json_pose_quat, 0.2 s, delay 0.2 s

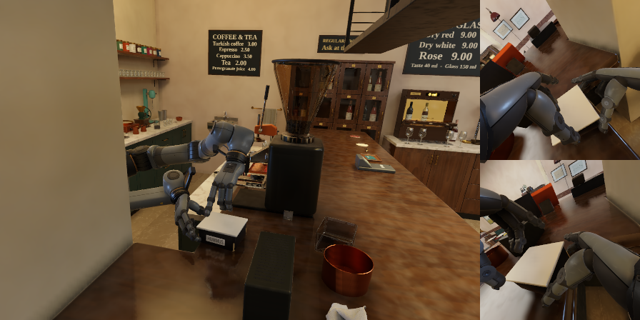R 664 266 31, 68 56 -48, 63 -78 -2, 96, tips 17 -13 121, 32 132 108, 6 103 127, -12 33 68. L 694 303 104, 4 -4 -100, -63 78 -5, 79, tips 21 11 122, 31 -120 117, 6 -49 120, -13 -53 119. Camera 1359 -64 477, -81 52 -29, 53 85 4
{"right": {"position": [0.664, 0.266, 0.031], "rotation": [0.178, -0.811, -0.283, -0.480], "gripper": 0.096, "thumb": [0.017, -0.013, 0.121], "index": [0.032, 0.132, 0.108], "middle": [0.006, 0.103, 0.127], "ring": [-0.012, 0.033, 0.068]}, "left": {"position": [0.694, 0.303, 0.104], "rotation": [0.010, -0.333, 0.943, -0.023], "gripper": 0.079, "thumb": [0.021, 0.011, 0.122], "index": [0.031, -0.120, 0.117], "middle": [0.006, -0.049, 0.120], "ring": [-0.013, -0.053, 0.119]}}

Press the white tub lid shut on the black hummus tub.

{"right": {"position": [0.665, 0.266, 0.030], "rotation": [0.179, -0.811, -0.282, -0.480], "thumb": [0.015, -0.028, 0.115], "index": [0.033, 0.136, 0.104], "middle": [0.006, 0.122, 0.122]}, "left": {"position": [0.695, 0.304, 0.103], "thumb": [0.022, 0.011, 0.122], "index": [0.031, -0.119, 0.117], "ring": [-0.013, -0.053, 0.120]}}
